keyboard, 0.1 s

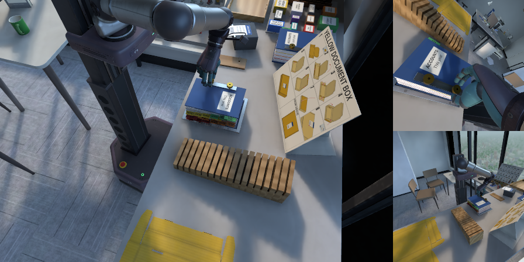R 46 775 743, 0 100 1, -47 1 -88, 30, tips 15 24 124, 24 69 125, 6 69 125, -10 40 66, -22 39 60. Base. Camera 882, -1 84 54, 100 2 0

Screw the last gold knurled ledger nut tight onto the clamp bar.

> q12
